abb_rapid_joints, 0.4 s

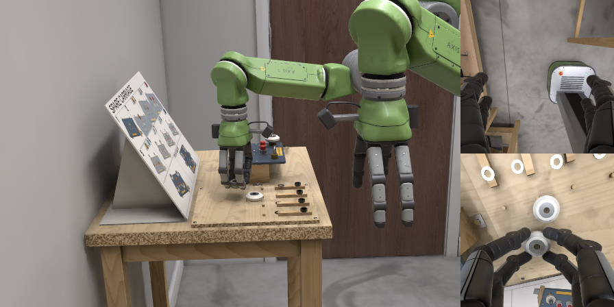R joints -8 25 18 57 137 124 71, 599 -120 866, 1 0 -100, 27 96 1, 15, tips 19 -16 146, 18 15 146, -18 14 146, -18 -16 146. L joints 29 -37 94 61 72 -161 133, 386 364 1009, 0 0 -100, 0 -100 0, 126, tips 18 74 147, 18 -74 147, -18 -74 147, -18 74 147. Torso joints 763. Base. Camera 584 1164 1336, 2 -95 -30, -100 -1 -5
T_ROB_R: MoveAbsJ [-8.4,25.4,18.1,56.8,136.9,124.0,70.8], vmax, fine, tool0;
T_ROB_R: g_MoveTo 15.0;
T_ROB_R: Set_thumb [18.6,-15.6,145.9];
T_ROB_R: Set_index [18.4,15.4,146.0];
T_ROB_R: Set_middle [-18.4,14.5,145.6];
T_ROB_R: Set_ring [-18.4,-15.6,145.9];
T_ROB_L: MoveAbsJ [28.7,-37.3,93.8,61.0,71.7,-161.2,133.0], vmax, fine, tool0;
T_ROB_L: g_MoveTo 126.1;
T_ROB_L: Set_thumb [18.4,74.0,146.6];
T_ROB_L: Set_index [18.4,-74.1,146.5];
T_ROB_L: Set_middle [-18.4,-74.1,146.5];
T_ROB_L: Set_ring [-18.4,74.1,146.5];
Set_torso [763.1];
Set_base [0.0,0.0,0.0];

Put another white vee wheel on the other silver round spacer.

T_ROB_R: MoveAbsJ [-1.4,20.9,28.2,58.9,128.0,137.5,53.1], vmax, fine, tool0;
T_ROB_R: g_MoveTo 0.4;
T_ROB_R: Set_thumb [18.3,-8.0,143.4];
T_ROB_R: Set_index [18.4,3.4,141.8];
T_ROB_R: Set_middle [-18.4,3.6,141.7];
T_ROB_R: Set_ring [-18.4,-3.6,141.7];
